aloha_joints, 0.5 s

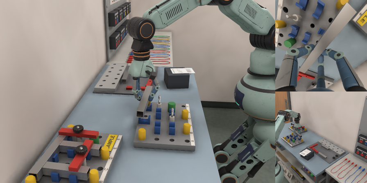R joints -35 46 62 -4 67 36, 508 365 960, -3 0 -100, 100 0 -3, 18, tips 0 -28 147, 3 7 145, -13 7 143. Torso joints 277. Base. Camera 425 1221 1370, 11 -91 -41, -99 -12 0
[-0.609, 0.806, 1.077, -0.066, 1.166, 0.632, 0.13, 0.000, -0.028, 0.147, 0.003, 0.007, 0.145, -0.013, 0.007, 0.143, 0.277, 0.000, 0.000, 0.000]

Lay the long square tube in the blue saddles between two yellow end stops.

[-0.620, 0.830, 1.050, -0.062, 1.169, 0.635, 0.02, 0.000, -0.013, 0.141, 0.002, -0.007, 0.141, -0.015, 0.003, 0.143, 0.277, 0.000, 0.000, 0.000]
